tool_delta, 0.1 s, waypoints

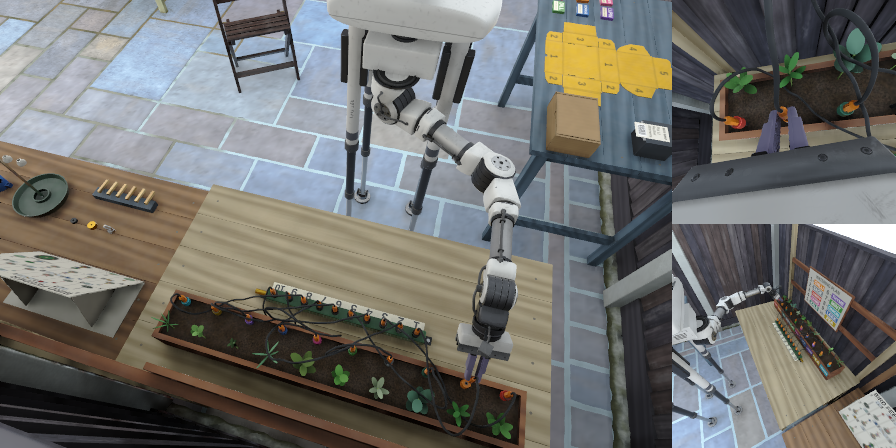R 301 970 152, -13 77 -62, -98 0 21, 12. Base. Camera 1151, -2 86 51, 100 2 0

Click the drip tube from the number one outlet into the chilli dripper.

R502502503500500500488 B501500500
